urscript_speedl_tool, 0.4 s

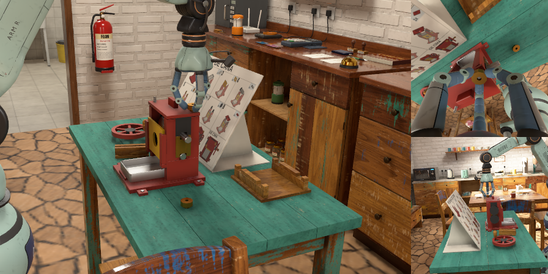R -24 329 1168, 0 100 0, -62 0 -79, 24, tips 0 -20 147, 16 10 146, -18 10 147. Base. Camera 540, 1 34 94, 100 -2 0

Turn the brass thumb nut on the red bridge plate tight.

speedl(in_tool([-0.001, 0.001, -0.002, 0.01, 0.00, -1.57]), a=5)
rq_move(191)
set_thumb([0.000, -0.025, 0.004])
set_index([0.025, 0.013, 0.005])
set_middle([-0.024, 0.016, 0.006])
set_base([0.000, 0.000, 0.000])
